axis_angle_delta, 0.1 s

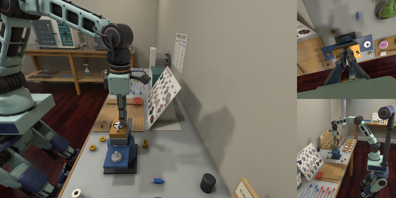R 567 -184 207, 0 0 -100, 0 -100 0, 3. Base. Camera 631 -600 514, 6 88 -47, 100 -5 3

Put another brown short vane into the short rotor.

position: -0.1 0.0 -0.2; gripper: 0.0
base: 0.0 0.0 0.0
